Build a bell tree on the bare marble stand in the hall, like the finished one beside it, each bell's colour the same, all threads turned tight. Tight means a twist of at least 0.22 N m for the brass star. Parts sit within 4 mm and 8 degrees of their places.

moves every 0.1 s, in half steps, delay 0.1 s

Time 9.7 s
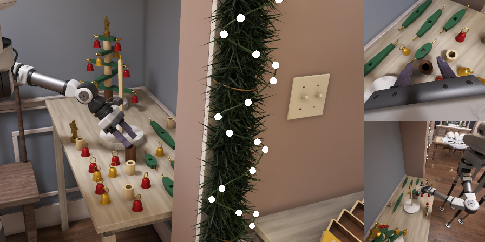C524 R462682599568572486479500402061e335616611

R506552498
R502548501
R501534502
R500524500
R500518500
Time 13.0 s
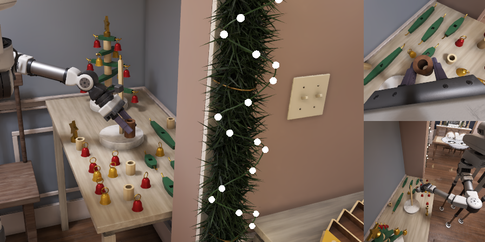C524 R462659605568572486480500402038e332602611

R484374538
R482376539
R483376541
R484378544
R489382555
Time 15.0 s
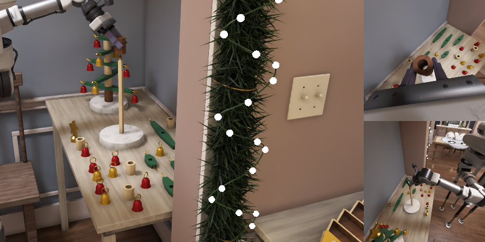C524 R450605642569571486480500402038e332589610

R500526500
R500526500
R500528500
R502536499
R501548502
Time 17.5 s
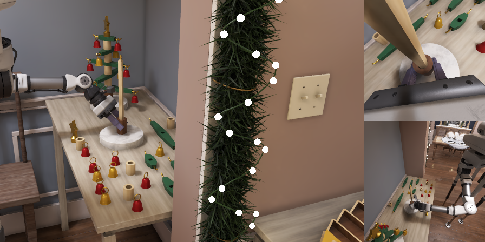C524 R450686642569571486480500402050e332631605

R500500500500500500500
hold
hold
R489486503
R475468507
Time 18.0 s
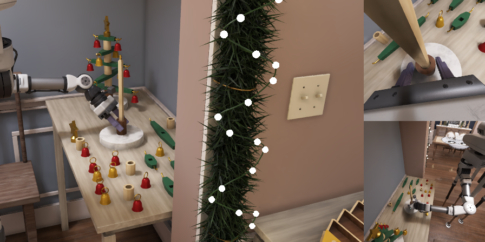C524 R450686642569571486479500402056e332630605

R461440516500498500500
R455416524500494500500
R459396537500488500500
R470384545500482500500
R486380550500478500500
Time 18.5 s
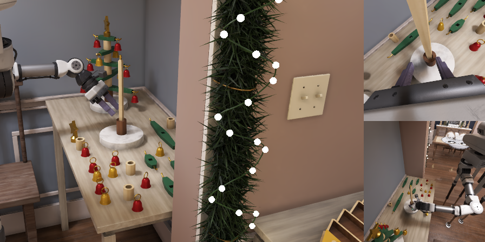C524 R440665649570571490486500401056e324618604

R498380555498476501500
R512380559498474499500
R520382561499472498500
R529386562502468499500
R536388564500466500500
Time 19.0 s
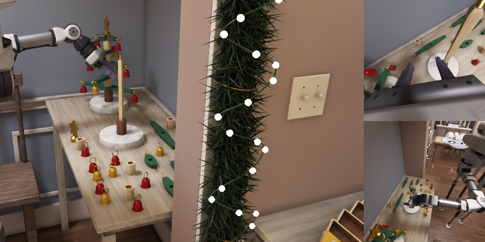C524 R442633664570571507510499401056e328597609

R543390566499462498500
R548396569500458500496
R553402574502450499500
R558412576502442499500
R561440570500432500500e601420503
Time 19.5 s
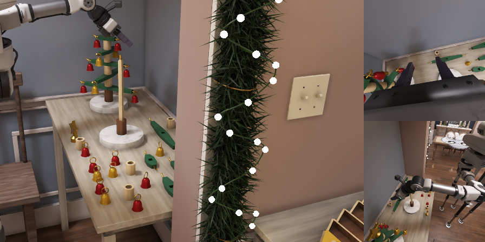C524 R454605683562571534548499412056e347573612

R561472557500424500500e605462510
R560520532502420499500e603502517
R557562508502422499500e607510514
R551592481502430501500e602510507
R545606461502440501500
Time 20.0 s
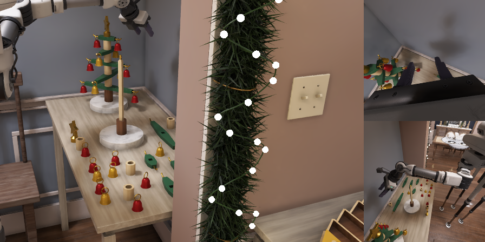C524 R470607692528571565592499462052e374570615

R539616449502452501500
R533618444500460500500
R530616441500464500500
R532614438500466500500
R531614436500468500500
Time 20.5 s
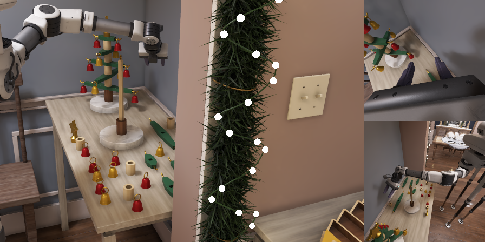C524 R480636678500569572600499501052e395581616

R527614436498470501500
R525614436498472501500
R525612438501472502500
R524608441501472502500
R519600446500474500500
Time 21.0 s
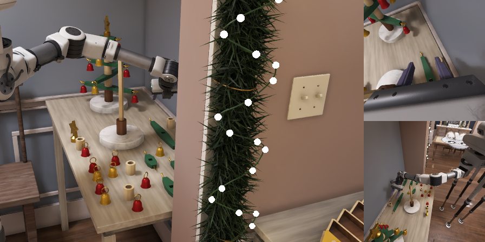C524 R487667661480569569596500528052e415600610

R510576464500480500500
R504548480500488500500
R502522491
hold
hold
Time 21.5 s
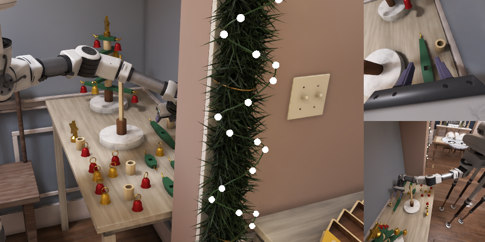C524 R489681654471569566592500540052e422608606

hold
hold
R498512507
R495528512
R493550512
R495562510
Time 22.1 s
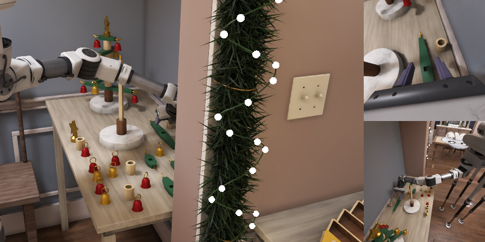C524 R488688657471569566592500540052e422611605

R495556506
R499540502
R500528500
R500522500
R500512500
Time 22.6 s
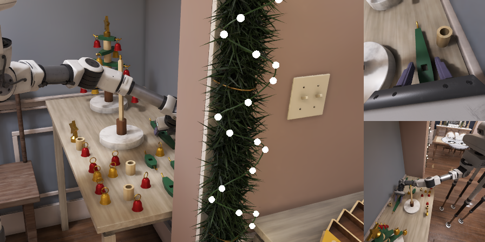C524 R488697657472569566592500540052e424618603

hold
R500500500498498501460
R500502500498498501460
R500500500500500500460
hold
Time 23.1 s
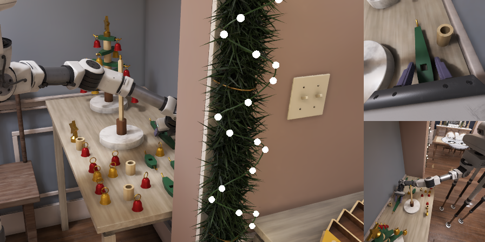C524 R488697657471569566591500540037e424618602

R501500502499500498463
hold
hold
hold
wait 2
R500484500500502500500
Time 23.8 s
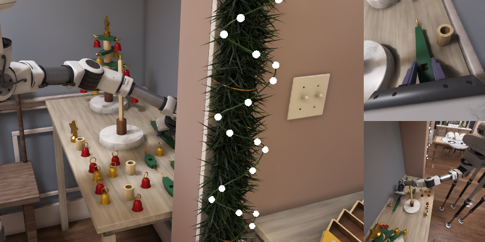C524 R488697657471570566591500540035e424618603

R500460500500504500500
R501422502500510500500
R501394502500518500500
R500374500500524500500
R498366501500526500500
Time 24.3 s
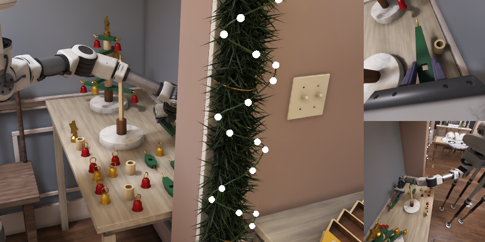C524 R488673657481570569597500526035e415603610

R496364501500528500500
R494364502500532500500
R494364500502534499500
R491364498502536499500
R489366497500540500500
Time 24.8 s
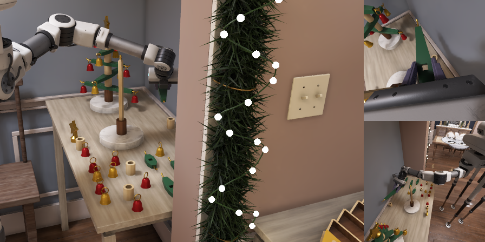C524 R486640657501569572600499499035e397579614

R486368496500546500500e407444505
R479370494500556500500e388480511
R470374492500566500500e373496509
R459394489502580499500
R449418484502590499500
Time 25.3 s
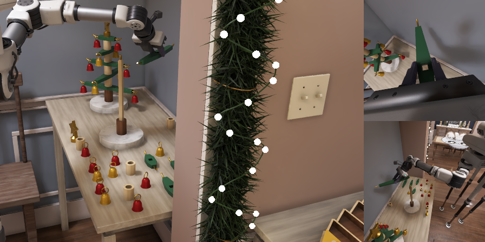C524 R480607655539570560584500446035e366572615

R439450485499590498500
R436478490499586498500
R433498499499582498500
R429510507499582498500e455604503
R424516512500582500500e478600504
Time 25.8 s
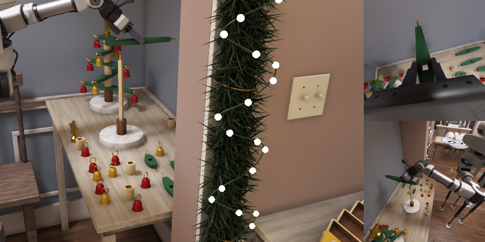C524 R462601652570569516521501402035e340590614

R424522517500584500500e509580510
R431524514498576501500
R457520509498556501500
R482510501498534501500
R496508499498516501500
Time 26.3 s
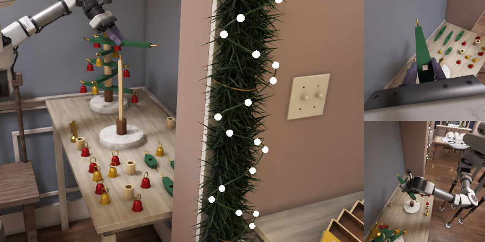C524 R448604655568569475465501406035e345601616

hold
hold
hold
hold
R501502483501500502500
R504504465
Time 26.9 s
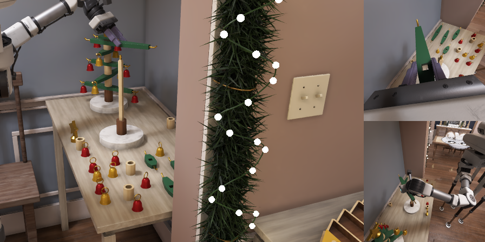C524 R448605654567569474463500407035e345602616

R508506450
R509508441500498500500
R507516448
R506524465
R503528482
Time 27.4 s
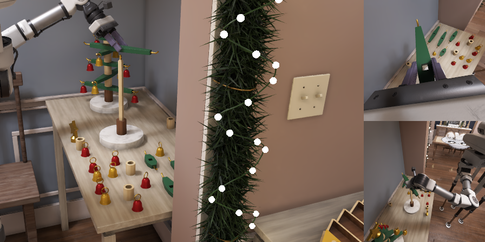C524 R450609641567570475464501407035e340606614

R501528496
R500528500
R500528500
R500528500
R500530500
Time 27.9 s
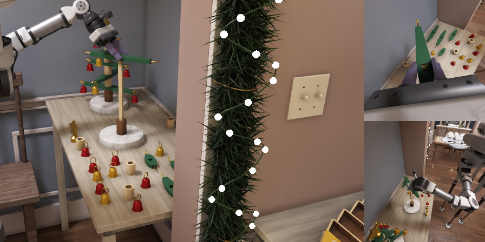C524 R450617641567570474464501407035e339610613

R500544500
R501564502
R501582502
R500596500
R499602502
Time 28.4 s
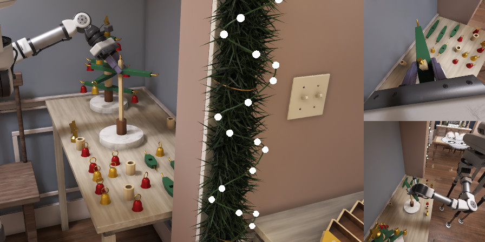C524 R451632640567570474464501407035e337621610

R501602502
R501602502
R501602502
R501602502
R501596504
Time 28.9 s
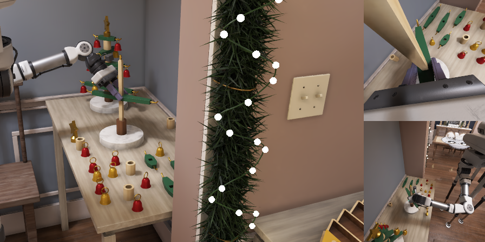C524 R451659640567569474463500407035e337635605

R501578504501498502500
R501554504
R501534504
R501524504500500500517
hold
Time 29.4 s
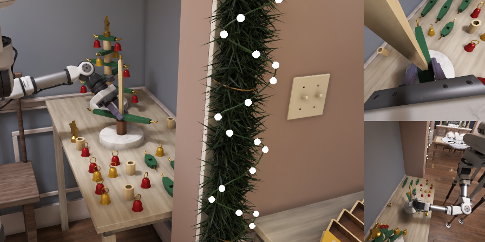C524 R451676640566570474463500407035e338641603

hold
hold
hold
R500500500
hold
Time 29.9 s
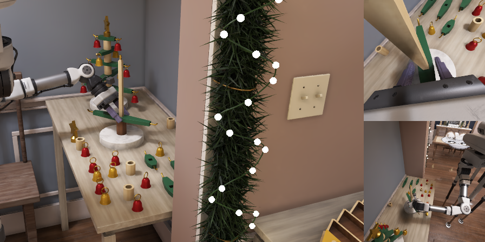C524 R451677641566570474463500407052e338641603

R500498500
hold
hold
hold
R489488503
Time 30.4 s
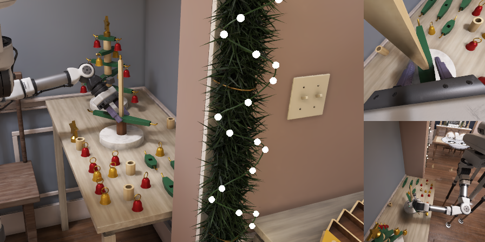C524 R451676641567570474463500407052e338641603

R475476507
R457458509501506502500
R442446503504516507500
R424440489508530514500
R410446473512544519504
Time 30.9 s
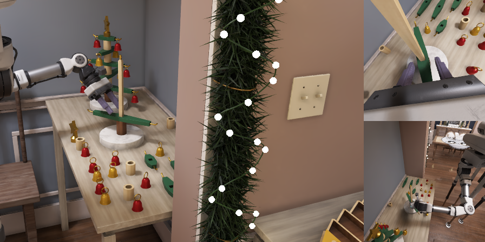C524 R438665641560574469453501412052e332633604

R411474447515558523500
R421506425520564525500
R441538407521560523500
R459558398520552517500
R474570401516544512500
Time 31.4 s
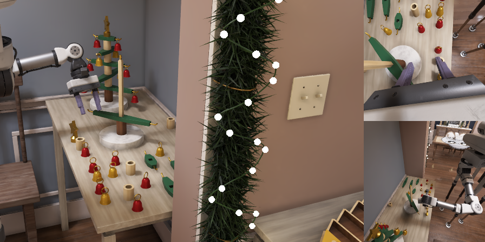C524 R419670618523590462414501450056e324625602

R483572415513536509500
R492558444510526505500
R496540472507516504500
R499522490
hold
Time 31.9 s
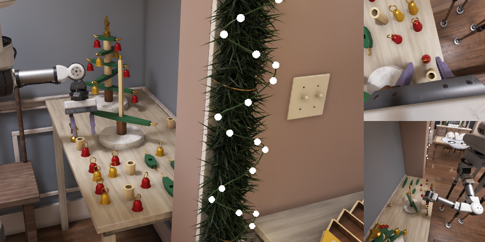C524 R417681608513593465406500465056e323628600

hold
hold
R501512498
R503530495
R502550493
R503562495
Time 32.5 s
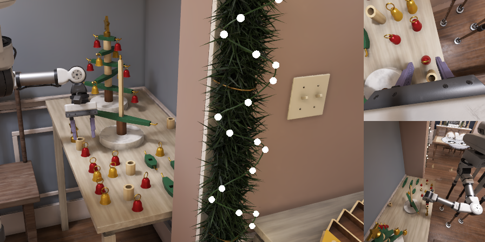C524 R417686607513593465406500465056e323631599

R501556498e505530490
R502542499
R500528500
R500520500
R500510500
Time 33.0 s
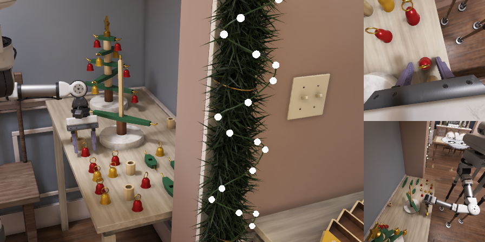C524 R418697607513593465406500465056e324636597

R500504500
hold
R500500500500500500460
R500500500500500500460
R500500500500500500460
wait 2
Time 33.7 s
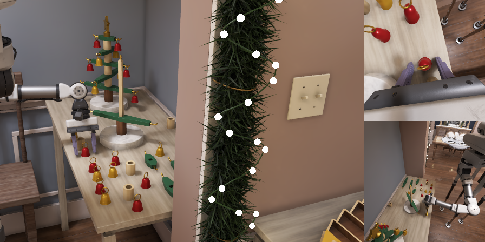C524 R418698607513593465406500465053e324636597

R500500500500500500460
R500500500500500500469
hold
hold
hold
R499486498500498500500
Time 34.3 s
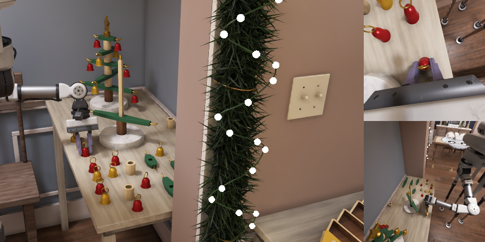C524 R418698607513593465406500465028e324636597

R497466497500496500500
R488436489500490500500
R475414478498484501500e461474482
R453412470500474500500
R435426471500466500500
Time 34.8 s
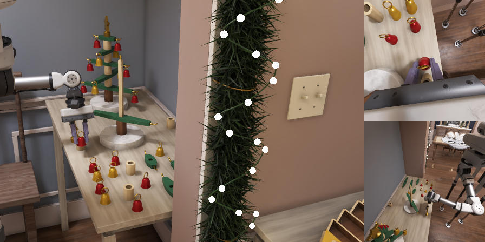C524 R412681603518593468412500453029e316630593

R424448498498462501500
R422468532498462501500
R430484571498462499500
R439492602498462501500e480494477
R456500618498466501500
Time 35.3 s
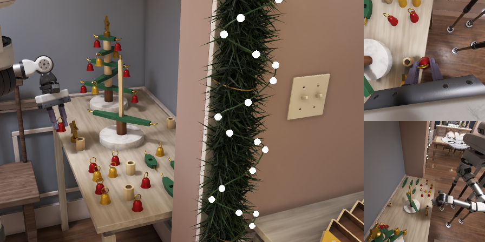C524 R394673614528593475433500425027e302626579

R471506626500472500500
R489510631502474499500
R504512630502476499500
R522518623502478499500
R541522609502480501500
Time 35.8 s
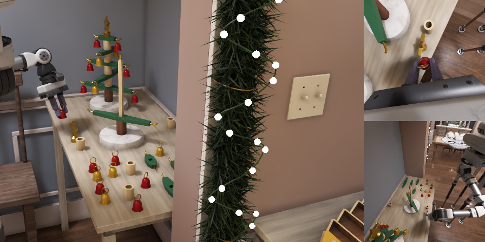C524 R392676651534592482455500411027e311624591

R558526576501482502500
R568526544502486499500
R561522515502490499500
R546516499
R524508495
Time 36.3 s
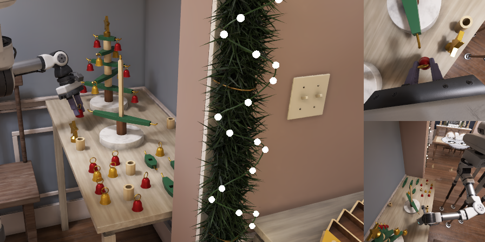C524 R406681658535593486463500407027e322626601

hold
hold
hold
R514500492
R529502485
R535504483
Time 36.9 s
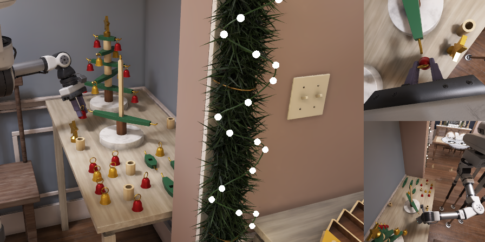C524 R408682657535593486463500407027e324626601

R531506486499500498500e511514503
R528508488
R524508489
R517512493
R511514497500500500521
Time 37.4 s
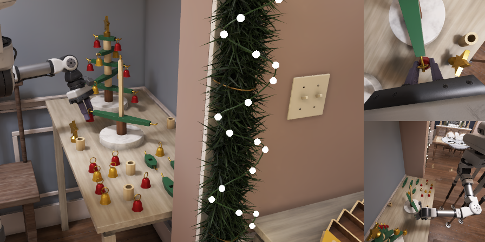C524 R415683654536592486463500407027e326629602

R504510499
hold
R500500500
hold
hold
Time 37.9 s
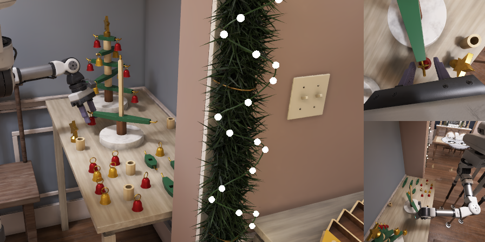C524 R416685653536592486463500407048e327629602

hold
hold
R496486501500498500500
R495468504500492500500
R499436502500478500500
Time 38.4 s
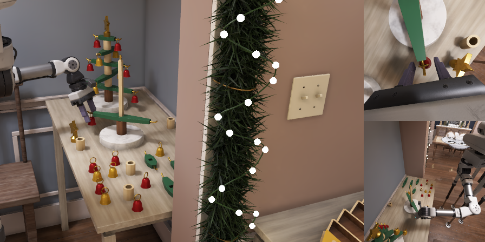C524 R416680654536592488467500406048e326628602

R510410497500464500500
R524392491500452500500
R540386480500442500500e495450510
R551388468498432501500e502448514
R556398456498422501508e512442519
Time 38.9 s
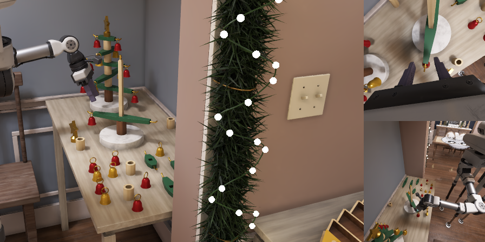C524 R424655650538593505511501401048e323615604

R552424443498416501500e516446520
R546448432500412500500e532468524
R539478421498412499500e543482527
R534502417498410499500e560482532
R529532410498410499500e577492535
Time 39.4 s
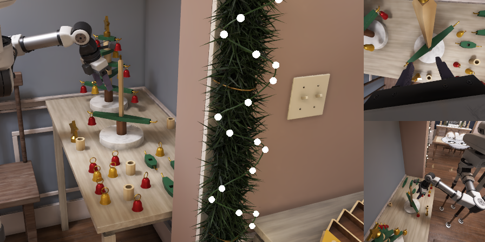C524 R435643631523593530579500438056e333606611

R527552402500410500500
R527572402498416501500e607482537
R529586408498422499500e613454535
R527594417498430499500e620460524
R525598422499434498500
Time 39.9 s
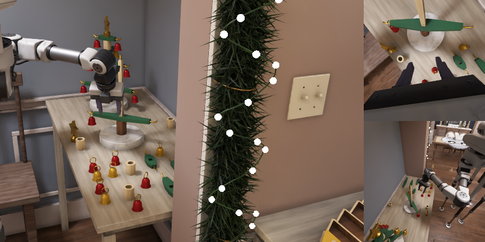C524 R443665605495593538599500513056e361600620

R522594433500442500500e604542504
R519584444498450501500e581548499
R514560464498466499500e550544493
R508538479499482498500
R503518491
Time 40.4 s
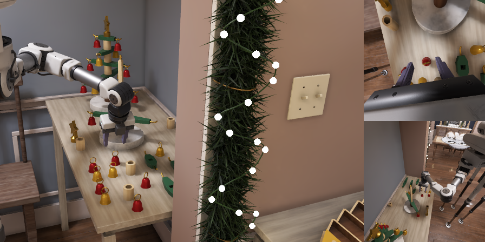C524 R447682594484593534590500544056e379611620

hold
R500500500498500501500
R500500500
hold
R501510502
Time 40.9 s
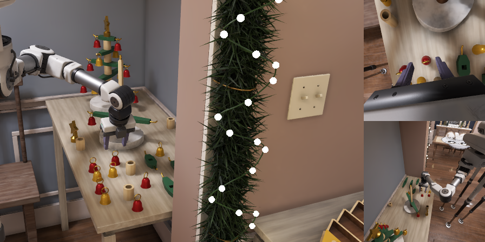C524 R447682594484593533590500544056e379612619

R499524502
R499542502
R501556502
R501554502
R500542500
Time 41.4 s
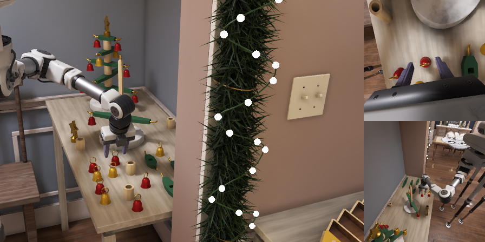C524 R447693595483593533590500544056e380617619

R500528500
R500520500
R500512500
hold
hold
